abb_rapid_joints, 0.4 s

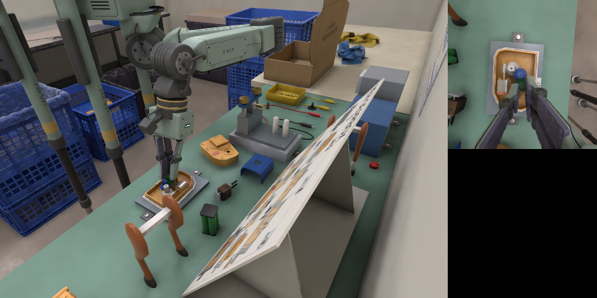R joints -13 95 81 131 84 79 -13, 421 -347 51, -7 -25 -97, -96 28 0, 9. Torso joints 609. Base. Camera 675 -786 461, -22 78 -58, 97 25 -3
MoveAbsJ [-12.7,94.6,81.3,131.2,84.2,78.7,-13.1], vmax, fine, tool0;
g_MoveTo 9.0;
Set_torso [609.0];
Set_base [0.0,0.0,0.0];

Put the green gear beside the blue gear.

MoveAbsJ [-12.7,94.6,81.4,131.2,84.3,78.7,-13.1], vmax, fine, tool0;
g_MoveTo 24.0;
